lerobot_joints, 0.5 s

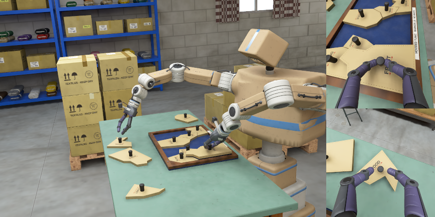R joints 116 59 -124 66 -46 10 -166, 574 -550 898, 57 -1 -82, -1 -100 0, 31, tips 0 -24 146, 0 24 146. L joints 111 4 -119 106 -15 4 -173, 320 -108 873, -7 -68 -73, -99 12 -3, 12, tips 0 15 145, 0 -14 146. Torso joints 404. Base. Camera 1292 1038 1508, -51 -81 -28, -83 55 -7
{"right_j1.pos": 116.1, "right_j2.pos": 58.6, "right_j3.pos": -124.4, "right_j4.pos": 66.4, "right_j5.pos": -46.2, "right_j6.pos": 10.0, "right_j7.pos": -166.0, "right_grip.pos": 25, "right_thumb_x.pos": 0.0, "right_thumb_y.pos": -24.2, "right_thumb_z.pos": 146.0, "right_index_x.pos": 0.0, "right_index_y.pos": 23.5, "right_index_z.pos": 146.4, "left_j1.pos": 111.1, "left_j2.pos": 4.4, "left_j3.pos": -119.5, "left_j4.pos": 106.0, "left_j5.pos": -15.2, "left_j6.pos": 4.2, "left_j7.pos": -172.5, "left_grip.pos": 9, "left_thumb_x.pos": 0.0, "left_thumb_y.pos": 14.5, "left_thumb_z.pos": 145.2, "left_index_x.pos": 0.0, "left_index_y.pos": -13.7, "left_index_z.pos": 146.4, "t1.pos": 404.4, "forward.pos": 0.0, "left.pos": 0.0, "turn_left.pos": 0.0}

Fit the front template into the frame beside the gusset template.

{"right_j1.pos": 115.9, "right_j2.pos": 58.7, "right_j3.pos": -124.4, "right_j4.pos": 66.4, "right_j5.pos": -46.0, "right_j6.pos": 9.9, "right_j7.pos": -166.0, "right_grip.pos": 25, "right_thumb_x.pos": 0.0, "right_thumb_y.pos": -24.1, "right_thumb_z.pos": 146.0, "right_index_x.pos": 0.0, "right_index_y.pos": 23.5, "right_index_z.pos": 146.3, "left_j1.pos": 111.4, "left_j2.pos": 3.1, "left_j3.pos": -123.3, "left_j4.pos": 106.0, "left_j5.pos": -11.2, "left_j6.pos": 2.9, "left_j7.pos": -172.5, "left_grip.pos": 0, "left_thumb_x.pos": 0.0, "left_thumb_y.pos": 6.4, "left_thumb_z.pos": 141.8, "left_index_x.pos": 0.0, "left_index_y.pos": -0.7, "left_index_z.pos": 141.4, "t1.pos": 405.6, "forward.pos": 0.0, "left.pos": 0.0, "turn_left.pos": 0.0}
